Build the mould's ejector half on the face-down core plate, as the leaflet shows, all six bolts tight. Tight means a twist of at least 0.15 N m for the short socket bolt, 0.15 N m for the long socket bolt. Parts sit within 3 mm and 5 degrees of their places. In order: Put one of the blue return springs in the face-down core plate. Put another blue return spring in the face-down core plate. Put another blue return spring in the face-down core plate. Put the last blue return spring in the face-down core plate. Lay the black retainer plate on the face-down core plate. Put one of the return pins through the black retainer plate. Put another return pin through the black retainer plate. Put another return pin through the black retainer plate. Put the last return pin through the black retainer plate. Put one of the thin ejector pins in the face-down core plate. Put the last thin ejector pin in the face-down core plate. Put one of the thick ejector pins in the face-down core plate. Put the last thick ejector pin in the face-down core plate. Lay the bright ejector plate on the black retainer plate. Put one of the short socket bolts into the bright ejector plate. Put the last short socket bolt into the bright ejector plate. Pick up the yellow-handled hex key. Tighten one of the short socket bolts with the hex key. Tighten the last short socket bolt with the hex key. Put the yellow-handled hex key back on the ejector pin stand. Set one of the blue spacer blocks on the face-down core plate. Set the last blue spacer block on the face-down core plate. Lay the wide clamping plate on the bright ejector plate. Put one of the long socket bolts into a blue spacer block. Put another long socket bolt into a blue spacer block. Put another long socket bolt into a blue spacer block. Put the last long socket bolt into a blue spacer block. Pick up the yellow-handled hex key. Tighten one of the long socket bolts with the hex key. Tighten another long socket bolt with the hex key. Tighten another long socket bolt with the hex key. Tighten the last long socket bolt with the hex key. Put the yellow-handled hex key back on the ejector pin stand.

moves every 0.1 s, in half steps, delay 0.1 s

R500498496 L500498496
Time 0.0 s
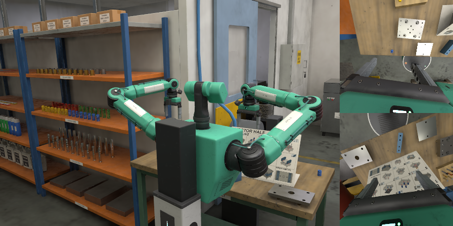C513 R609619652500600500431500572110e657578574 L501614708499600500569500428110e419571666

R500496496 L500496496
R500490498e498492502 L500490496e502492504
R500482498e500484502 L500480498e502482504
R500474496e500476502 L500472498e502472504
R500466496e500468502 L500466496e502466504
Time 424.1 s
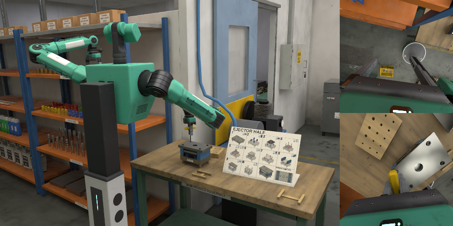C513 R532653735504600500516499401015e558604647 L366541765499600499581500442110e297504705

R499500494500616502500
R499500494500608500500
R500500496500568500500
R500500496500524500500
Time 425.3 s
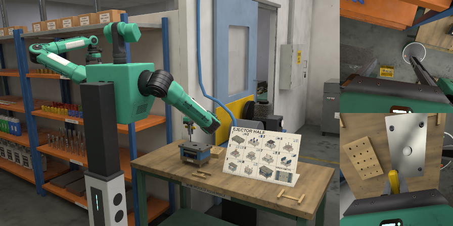C513 R532652735503600497443499418015e553611647 L367541765499600499581500442110e297504705

R502496500500390500500
R500496500500386500500
R500496500500388500500
R500498500500386502500
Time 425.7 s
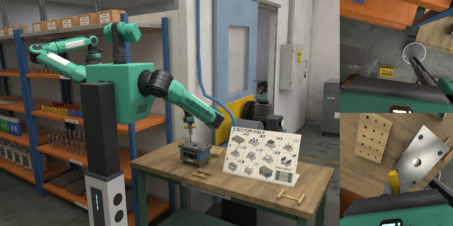C513 R532652735505600499516499401015e559603647 L367541765499600499581500442110e297504705

R500498500500388502500
R498498500502386500500
R498498500502384500500
R498498498500384500500
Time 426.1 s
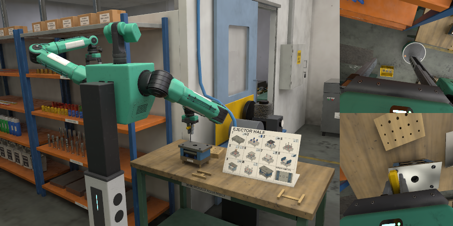C513 R532652736503600503585499447015e564596647 L367541765499600499581500442110e297504705

R496496498500388500500
R496498496500386500500
R498498496500384500500
R500498496500386500500
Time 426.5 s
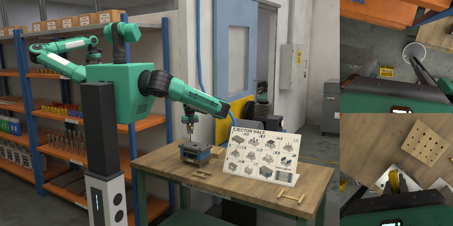C513 R531652736500600504595499532015e567589648 L367541765499600499581500442110e297504705

R499498494500386502500
R497498494500386502500
R499496494502386500500
R499496494502386500500
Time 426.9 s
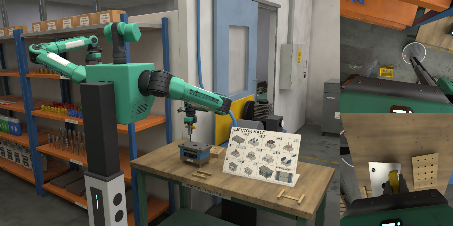C513 R531652736496600502537500593015e569584650 L367541765499600499581500442110e297504705

R499498494500386500500
R499498494500384500500
R502498496500386500500
R503498494500386500500
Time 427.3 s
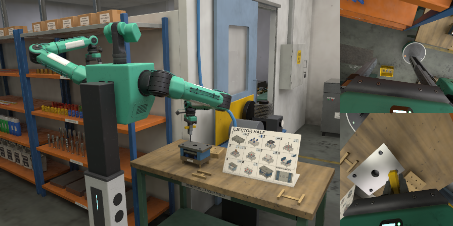C513 R531652735496600499454499589015e570579652 L367541765499600499581500442110e297504705

R504498496500388500500
R504498496500394500500
R502498496500432500500
hold
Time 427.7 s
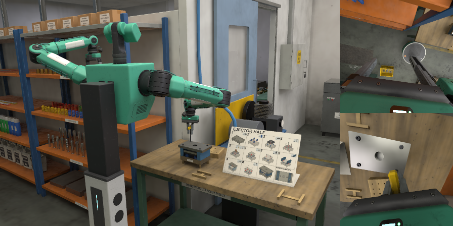C513 R531652735498600495403499525015e570575654 L367541765499600499581500442110e297504705

hold
hold
R502502498502500500500
R502504498
